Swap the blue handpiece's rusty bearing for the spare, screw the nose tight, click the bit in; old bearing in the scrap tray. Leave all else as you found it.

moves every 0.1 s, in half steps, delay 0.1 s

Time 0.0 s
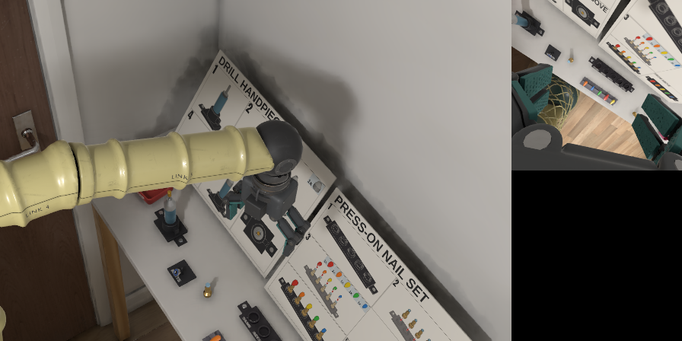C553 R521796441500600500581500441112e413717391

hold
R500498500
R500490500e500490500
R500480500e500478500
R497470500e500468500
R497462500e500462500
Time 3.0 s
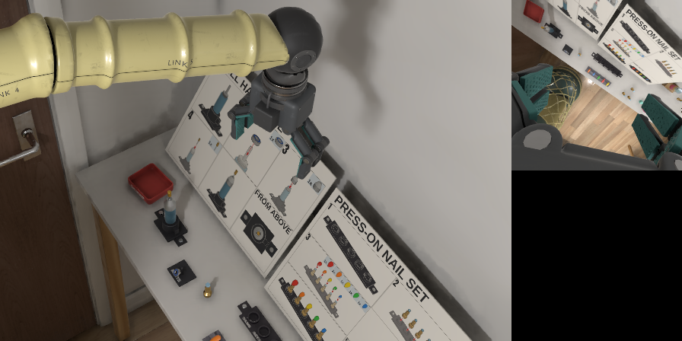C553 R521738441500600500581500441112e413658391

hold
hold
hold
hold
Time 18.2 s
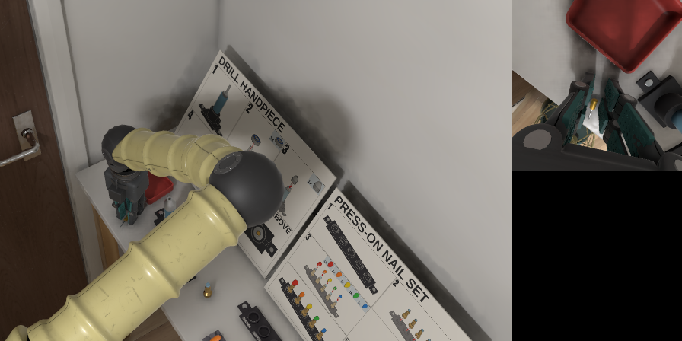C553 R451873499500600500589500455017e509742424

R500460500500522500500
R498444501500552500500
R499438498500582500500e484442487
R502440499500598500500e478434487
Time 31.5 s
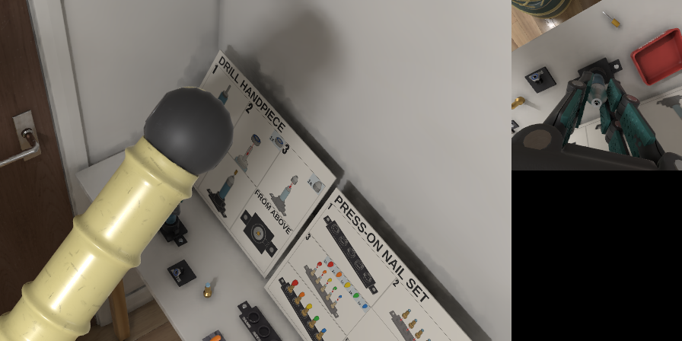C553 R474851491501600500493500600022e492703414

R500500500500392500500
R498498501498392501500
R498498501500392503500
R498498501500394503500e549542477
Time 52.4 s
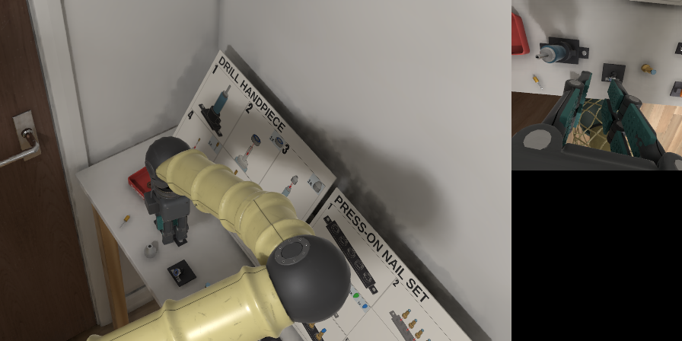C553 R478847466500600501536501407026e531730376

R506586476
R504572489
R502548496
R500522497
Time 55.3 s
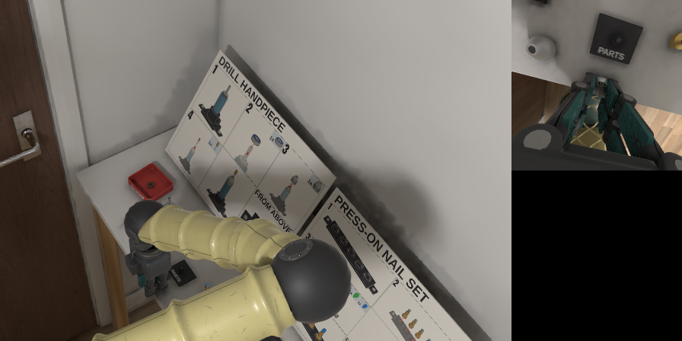C553 R467872452500600500555500417016e531739384

R499502498
hold
hold
R498500501500498500510
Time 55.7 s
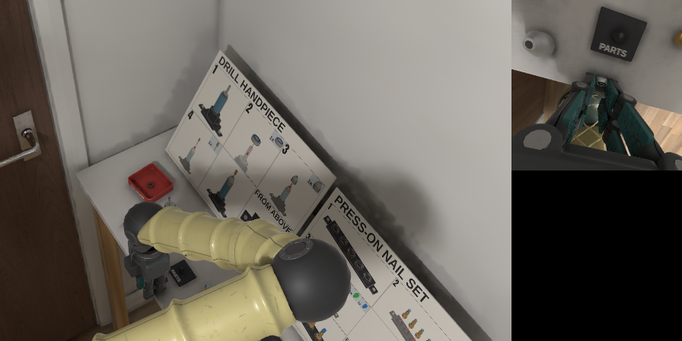C553 R467872452500600500555500417016e531739384

hold
hold
hold
hold
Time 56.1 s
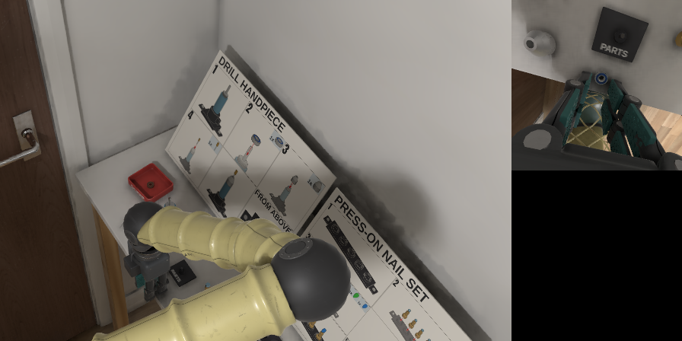C553 R466872452500600500556500417026e531739384

hold
R509500508
R520500514
R522502516
R516504513
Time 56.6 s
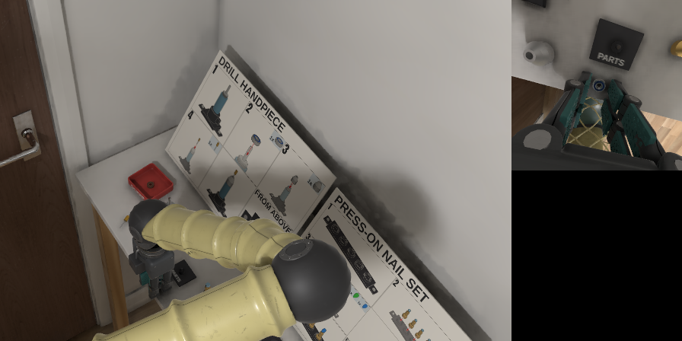C553 R470872455500600500556500417026e532740384

R508504509
hold
R500500500502500499474
hold
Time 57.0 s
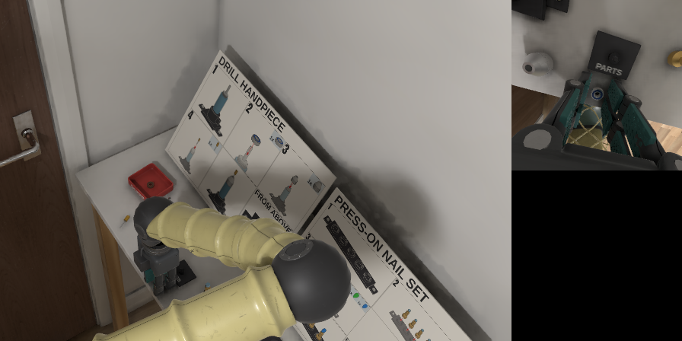C553 R471873456500600500556500417026e532740384

hold
hold
hold
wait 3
R497484500
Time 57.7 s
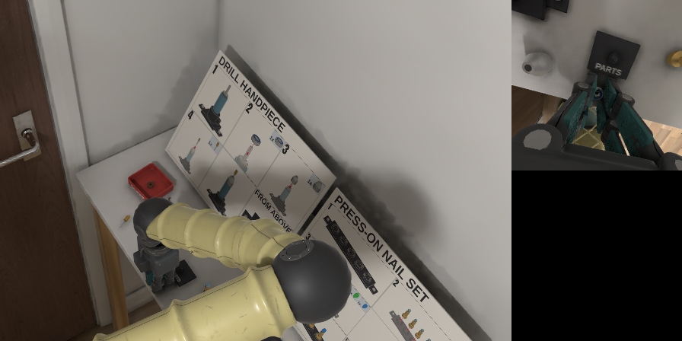C553 R471873456500600501556500417012e532740384

R498462501
R500436506500494500500e498468476
R500418516497482500500e496462474
R502416533497462500500e491462487
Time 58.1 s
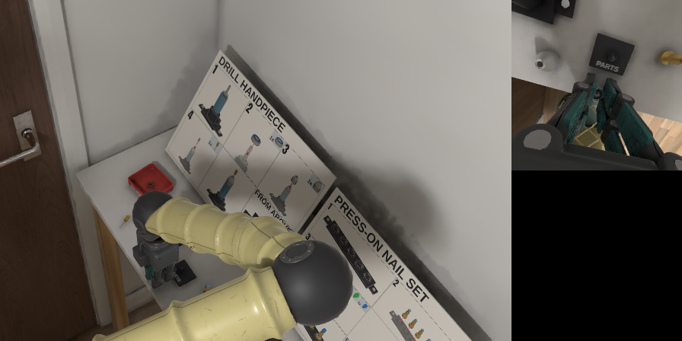C553 R471863456500600501559501419012e531733379

R502426548500444500500
R504436557500434500500
R504446557500432500500
R506450559500432500500
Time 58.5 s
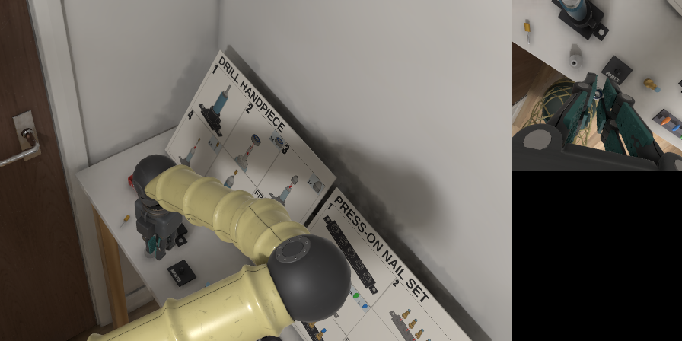C553 R472847467500600500587500451012e529729381

R505454561500432500500
R506466571500434500500
R507478579500438500500
R506494571500452500500
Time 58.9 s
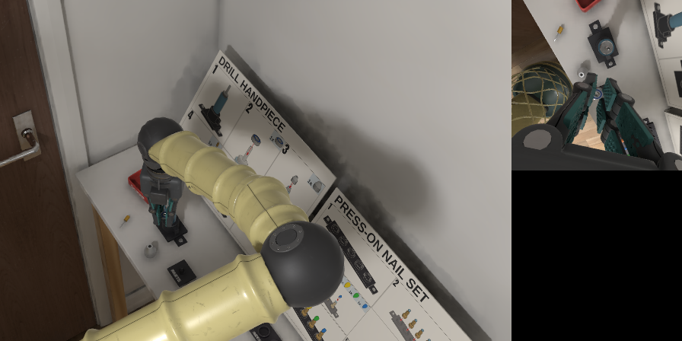C553 R473838481500600499600500499012e526730388

R504508557502468499500
R500520531503482500500
R501524510
R500516500
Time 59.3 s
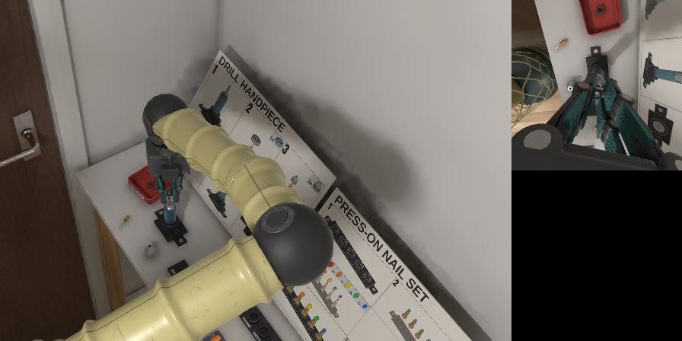C553 R474841491500600499598500520012e525734394

R500504500
hold
hold
R500504500
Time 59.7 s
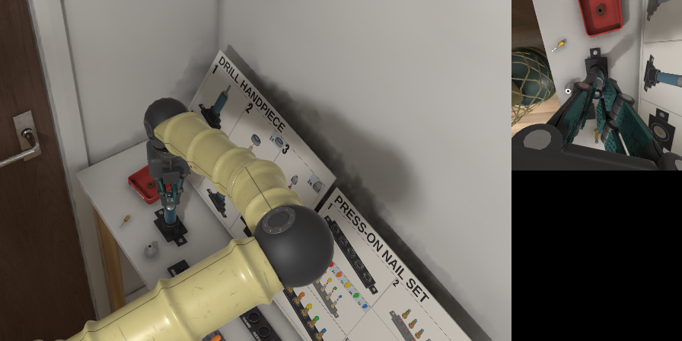C553 R474842491500600500598500520012e525734395

R500506500
R500508500
R499508498
R499508498
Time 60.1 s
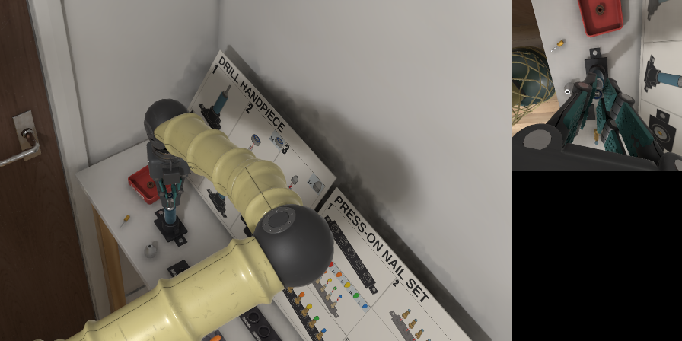C553 R474843491500600500598500520012e526735395

R500508500
hold
hold
hold
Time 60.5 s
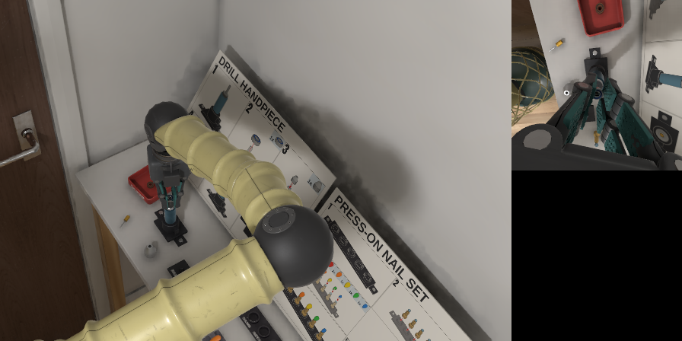C553 R475845491500600500598500520012e526736395

R499510498
R497522500
R500528500
R500524500
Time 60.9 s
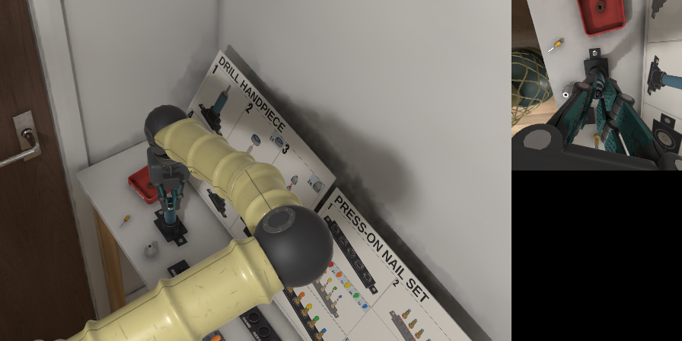C553 R474848491500600500598500520012e526738396

R500514500
hold
hold
R499500498500500500512
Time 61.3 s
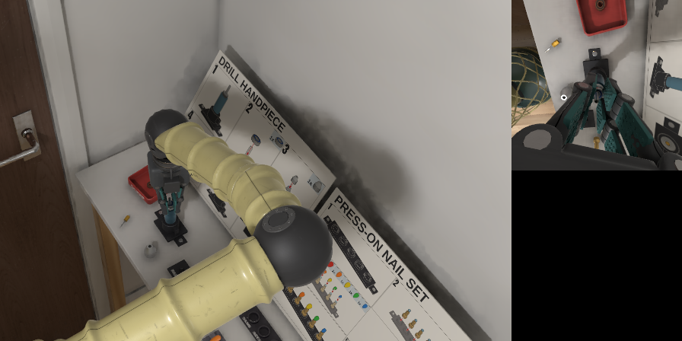C553 R474850491500600500598500520012e526738397

hold
hold
R498498501
hold
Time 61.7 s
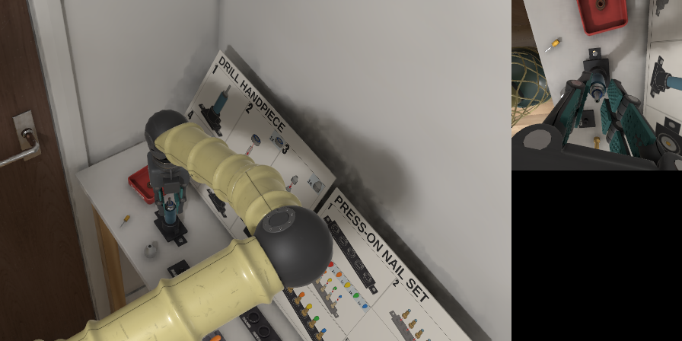C553 R474850491500600500598500520024e526738397

hold
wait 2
R500478500
R499456498500500500514
R495450494
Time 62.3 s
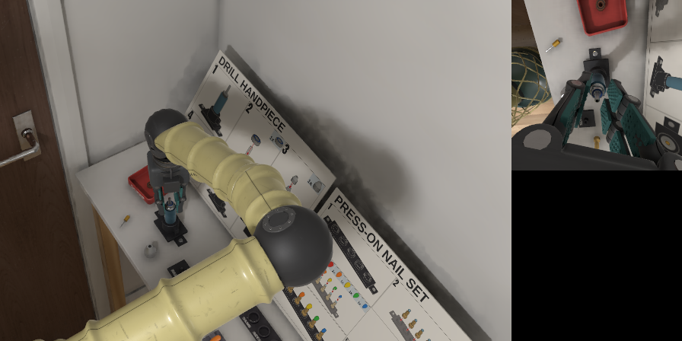C553 R474847491500600500598500520024e526736395

R488458484
R477478464499508498500
R468498448499520498500
R469514445500540500500
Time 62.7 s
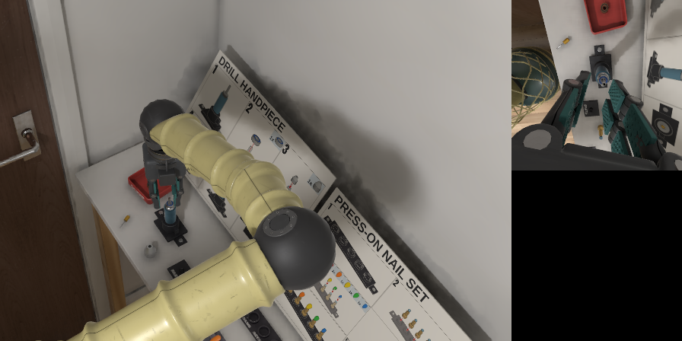C553 R471840486500600500599500516038e526731391

R474524454500556500500
R479536463498564501500
R481548472498562501500
R487564482500544500500
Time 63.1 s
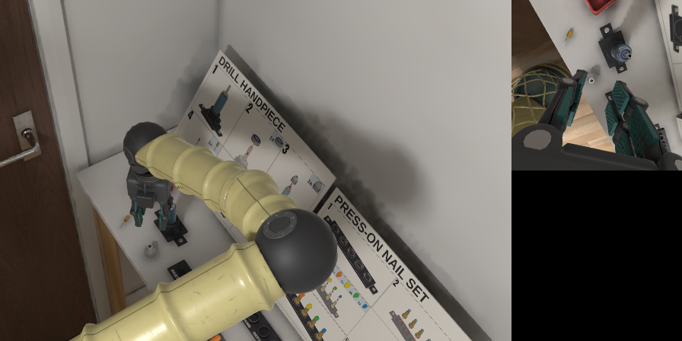C553 R465846476500600500597500474038e525730391

R494576490500526500500
R499568496
R499548498
R497522500500500500500
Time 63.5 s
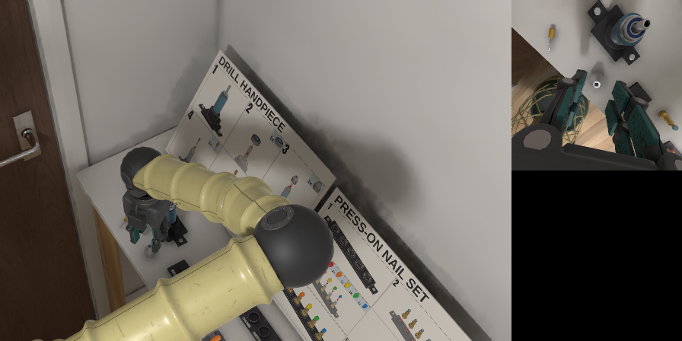C553 R464861474500600500591500458038e525736396

hold
hold
hold
R500514500
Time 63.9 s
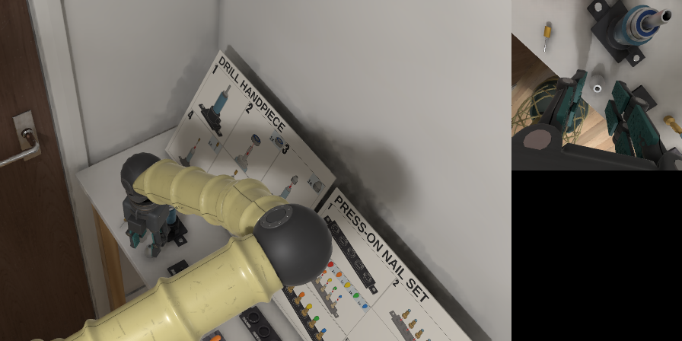C553 R464863474500600500591500458038e525737396

R500528500
R498536501
R500534503
R498528501
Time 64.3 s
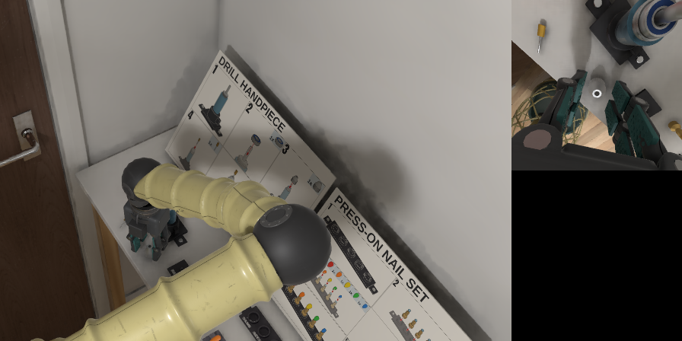C553 R464869474500600500591500458038e525741399

R499518498
R499508498
hold
hold
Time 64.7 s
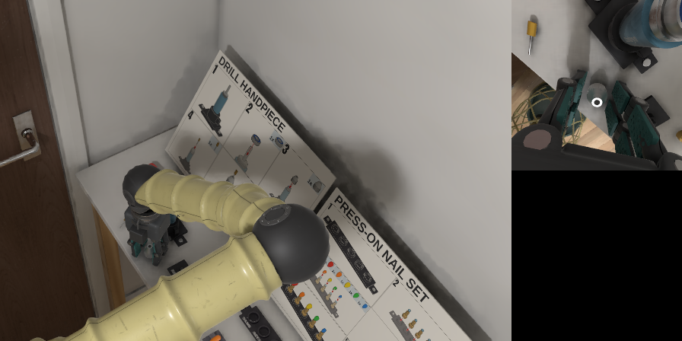C553 R464872474500600500591500458038e525742400

R498500501500500500462
hold
R500500500
hold
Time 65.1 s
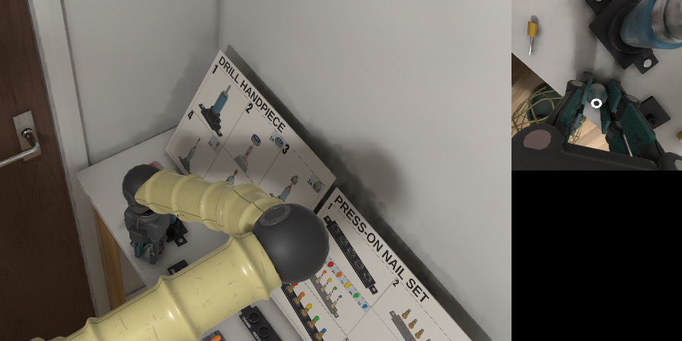C553 R464872474500600500591500458022e525742400

hold
hold
R498480501500496500500
R499456498500490500500
R499426498500484500500
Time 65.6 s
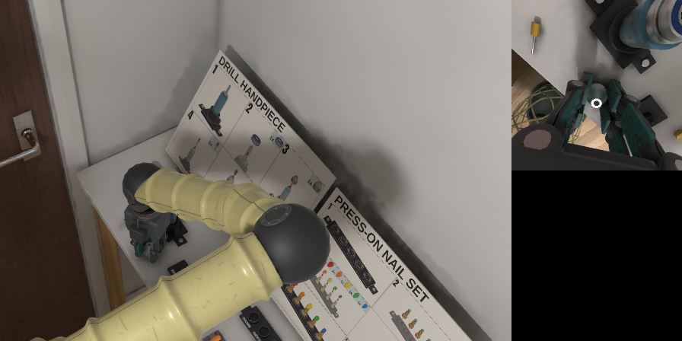C553 R464868474500600500592500461022e525740398

R500406500500478500500
R504398507500470500500
R509402516500462500500
R519420534497452500500
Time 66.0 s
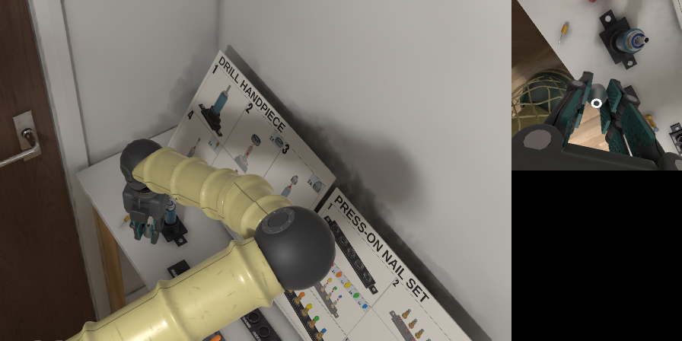C553 R465847476500600501598500482022e525730390

R527440550497444500500
R535468562500444500500
R538490562500450500500
R528510547500464500500
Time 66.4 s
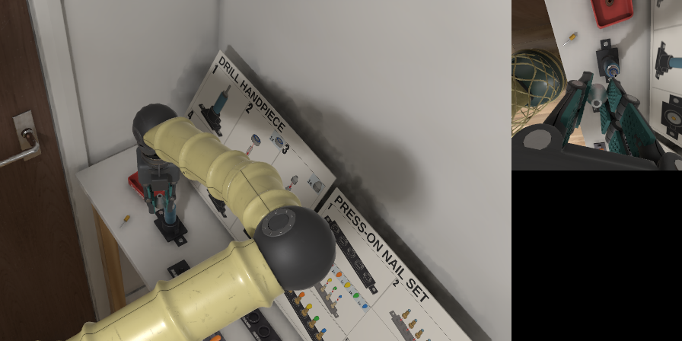C553 R472839488500600499597500523022e525731392

R516524528502476499500
R505534512502484499500
R500534503502488499500
R499524498
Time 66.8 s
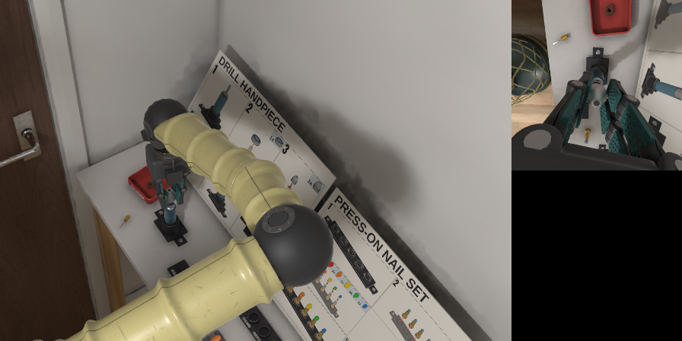C553 R474845491500600500593500536022e525736396

hold
hold
hold
R500502500
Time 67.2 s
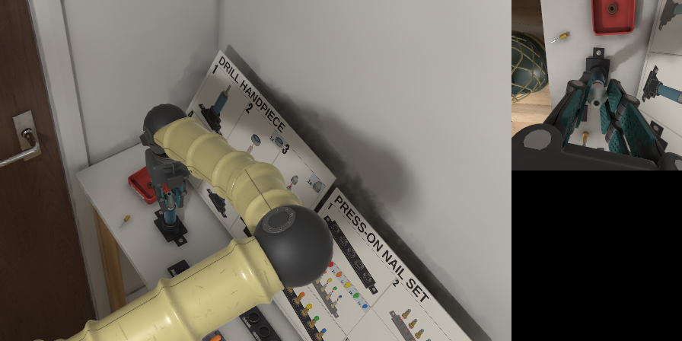C553 R474846491500600500593500537022e526737396

R501506502
R498508501
R498508501
R500508500
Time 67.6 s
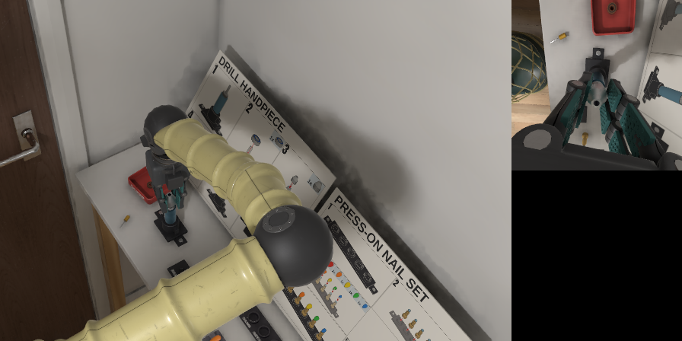C553 R474848491500600500593500537022e526737397

R500508500
hold
hold
hold
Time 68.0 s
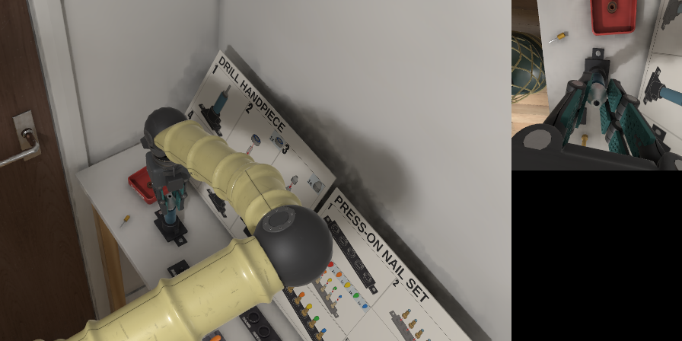C553 R474849491500600500593500537022e526738397

R499504498
R499508498
R500510500
R500508500500506500500
R500504500500542500500
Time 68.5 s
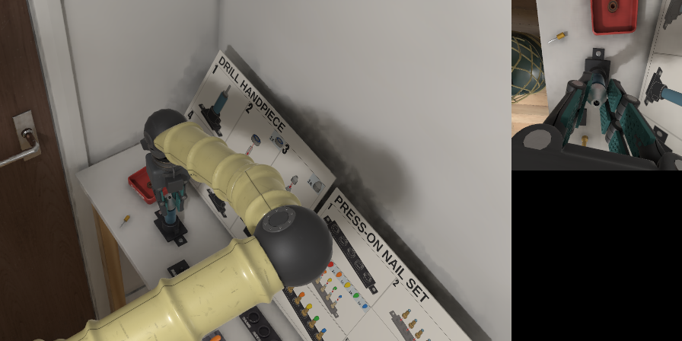C553 R474851491500600500593500536022e526739397

R499502498500582500500
R499502498500600500500
R499502498500604500500
R499502498500604500500
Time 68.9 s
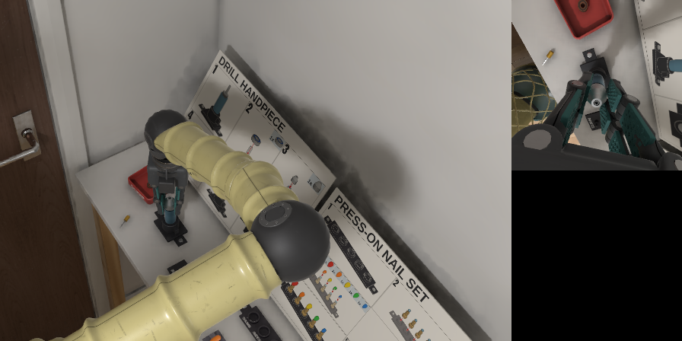C553 R474851491500600500597500478022e524735398

R499502498500604500500
R499502498500604500500
R499502498500602500500
R499502498500604500500e478468514
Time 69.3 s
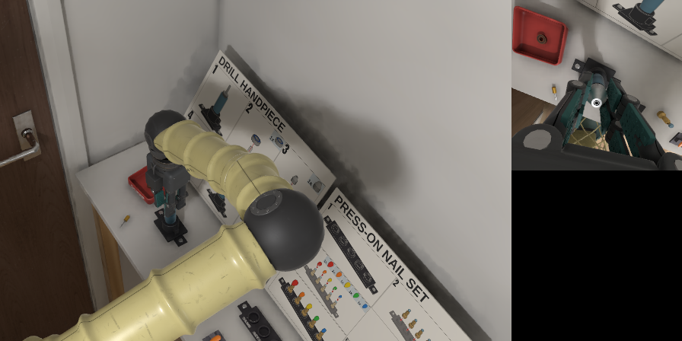C553 R474851491500600500554500416022e521730400

R499502498500606500500
R497502500500608500500
R497502500500608500500
R497502500500608500500e467462517
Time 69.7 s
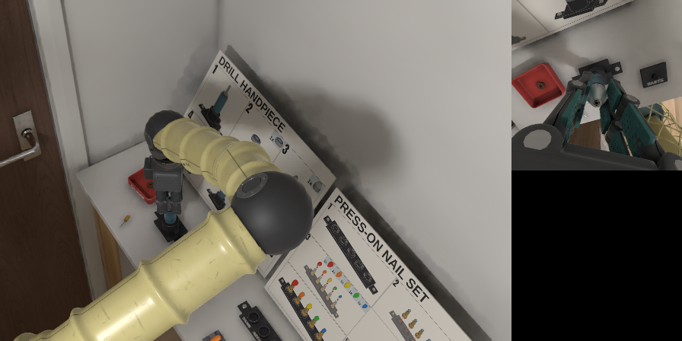C553 R474851491500600500477500403022e516723403

R497502500500608500500
R498502501500608500500
R498502501498608501500e459460522
R498502501500608500500
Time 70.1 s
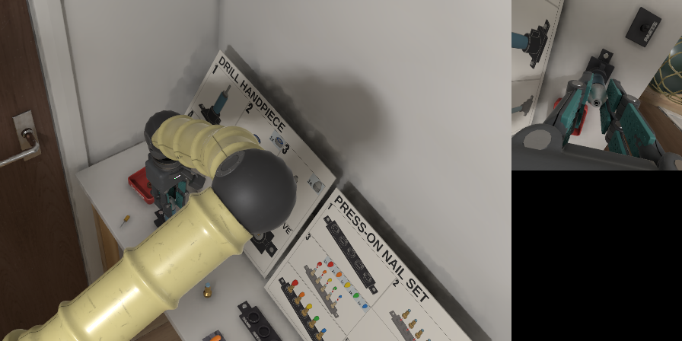C553 R474851491500600500413500450022e508714407

R498502501499608498500
R498502501500608500500
R498502501500608500500e440458531
R498502501500608500500
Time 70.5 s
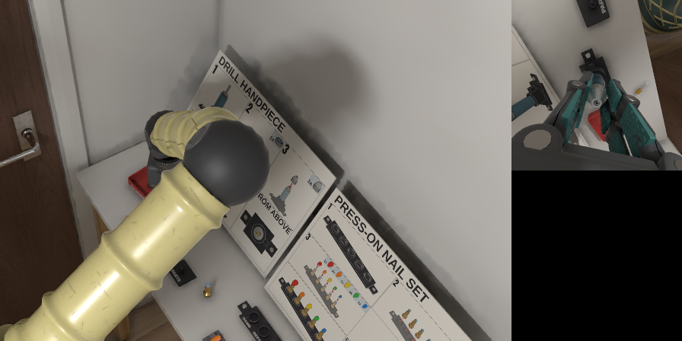C553 R474851491500600500404500529022e496705412

R498502501500608500500
R498502501500608500500e429464534
R498502501500608500500
R498502501499608498500
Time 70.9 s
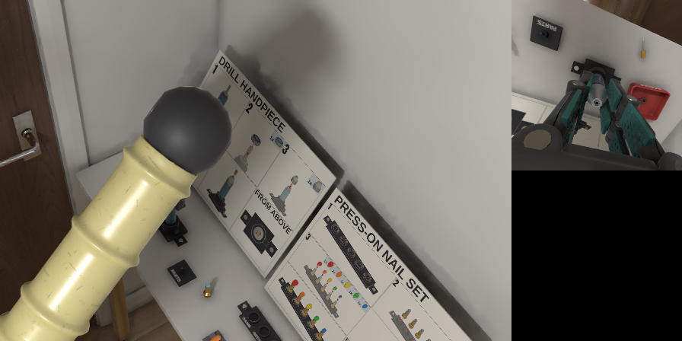C553 R474851491500600501455499589022e482697419

R498502501500606500500e425476536
R500504500500606500500
R498504501498608501500
R498504501500606500500
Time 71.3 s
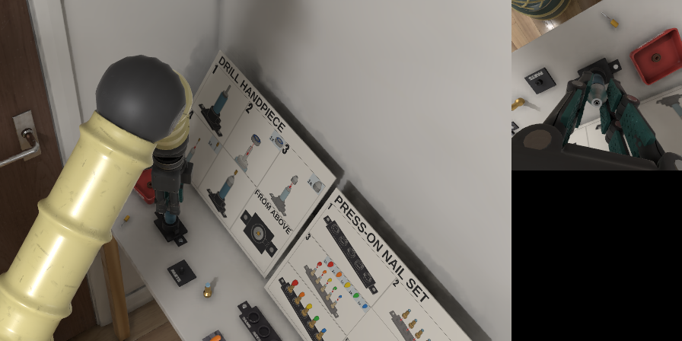C553 R474851491500600501534500594022e467692425

R498504501499604498500
R498504501497602500500
R500502500500602500500
R500502500500584500500
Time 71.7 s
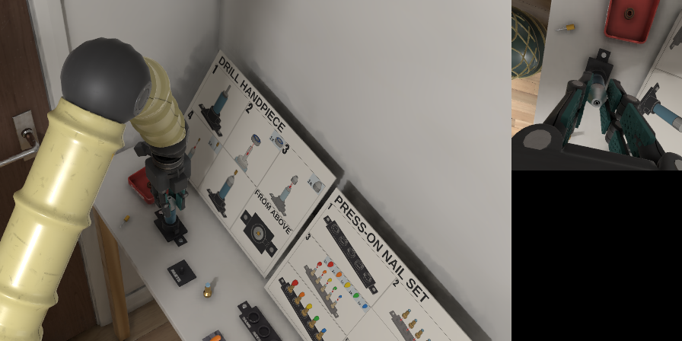C553 R474851491500600500591500542022e461691428

R500502500498542501500
R498502501500510500500
hold
hold
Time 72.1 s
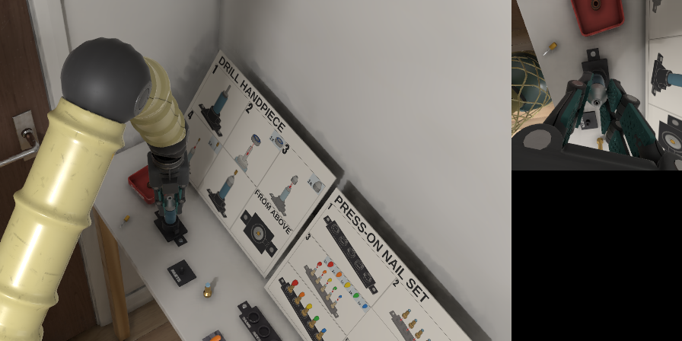C553 R474851491501600500599499515022e461691428

R498502501500500500510
R500502500500500500508
hold
hold
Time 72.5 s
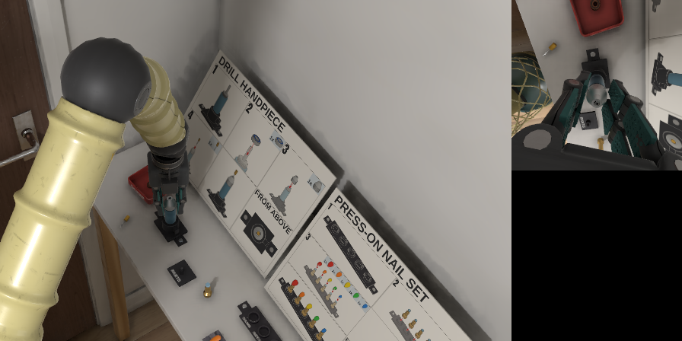C553 R475851491500600500599499514030e461691428

R497500500500478500500
R497500500500436500500
R500500500500404500500
R502500499500392500500
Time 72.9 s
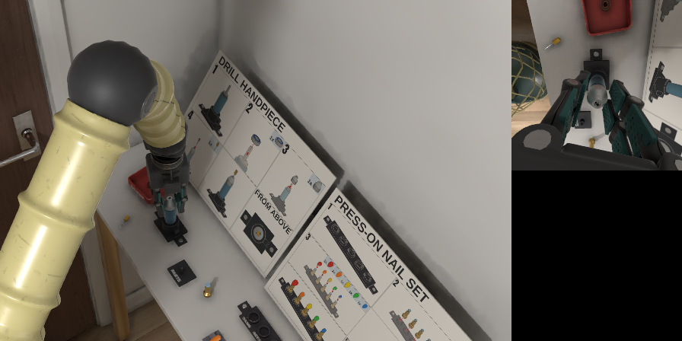C553 R474851491501600500590500544030e469693425

R500498500500392500500
R497498500500392500500
R498500501500392500500
R500500500500394500500
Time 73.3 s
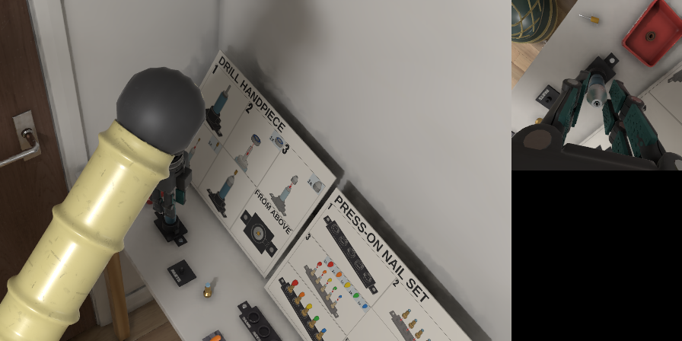C553 R474851491501600500529500596030e485699418

R500500500500394500500e568538468
R500500500500392500500
R500500500498392501500e562542471
R500500500498394501500
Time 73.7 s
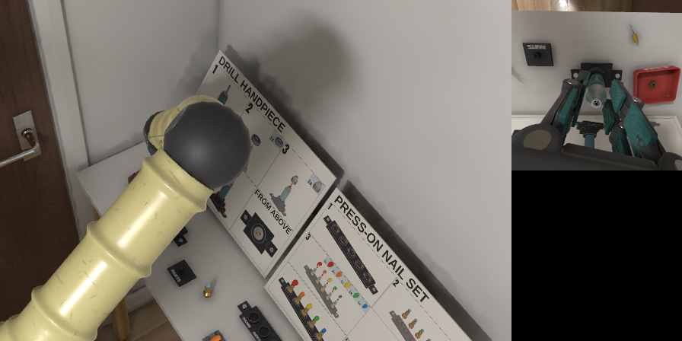C553 R474851491501600500450500587030e499707411

R500500500501394502500
R497500500501392502500
R500500500500392500500e541542480
R500500500500392500500
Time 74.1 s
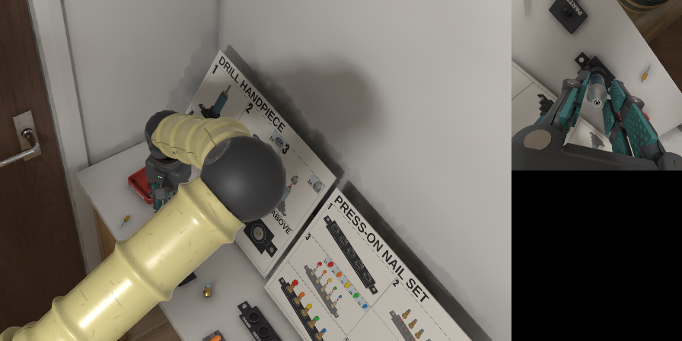C553 R474851491500600500403500524030e510717406

R498500501500392500500
R499500498500392500500e529534485
R499500498500394500500
R498500501500394500500
